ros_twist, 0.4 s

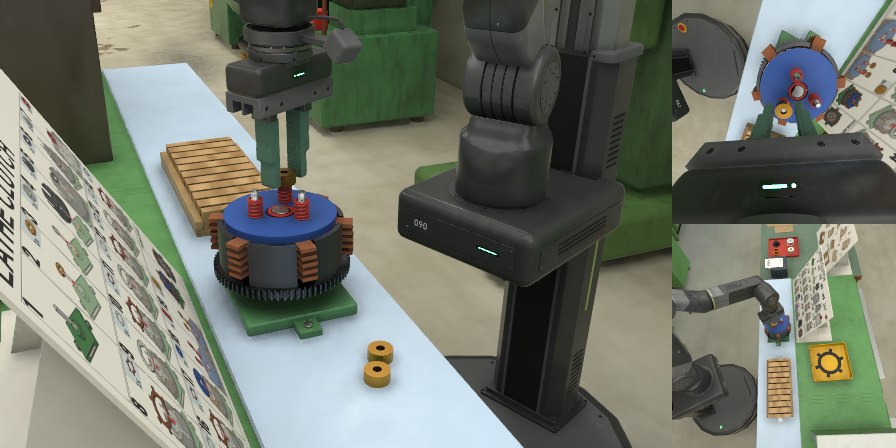R 547 35 141, 0 0 -100, 99 11 0, 31. Base. Camera 1024 593 429, -64 -64 -43, -71 70 0

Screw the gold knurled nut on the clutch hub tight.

twist: {linear: {x: -0.001, y: 0.000, z: 0.002}, angular: {x: 0.01, y: -0.01, z: 2.24}}
gripper: {position: 0.031}
cmd_vel: {linear: {x: 0.000, y: 0.000}, angular: {z: 0.000}}
